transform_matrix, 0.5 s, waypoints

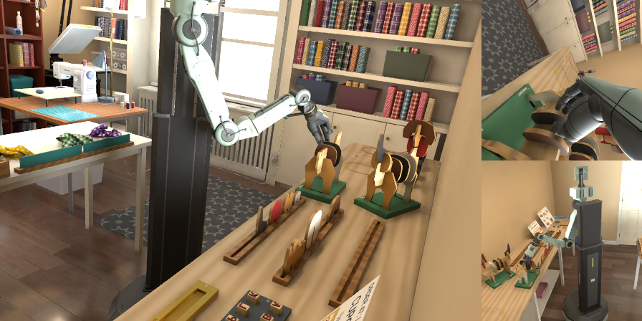R -29 618 217, 29 42 -86, -82 58 1, 25, tips 19 34 148, 31 78 150, 8 78 150, -13 48 79. Base. Camera 1537 -9 632, -94 16 -31, 13 99 11
matrix: -0.500 -0.816 0.290 -0.029 -0.702 0.578 0.417 0.618 -0.508 0.005 -0.862 0.217; gripper: 0.025; thumb: 0.019 0.034 0.148; index: 0.031 0.078 0.150; middle: 0.008 0.078 0.150; ring: -0.013 0.048 0.079
base: 0.000 0.000 0.000

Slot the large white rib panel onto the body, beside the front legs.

matrix: -0.579 -0.746 0.328 0.006 -0.642 0.666 0.381 0.605 -0.503 0.010 -0.864 0.269; gripper: 0.026; thumb: 0.019 0.033 0.148; index: 0.030 0.078 0.150; middle: 0.008 0.079 0.150
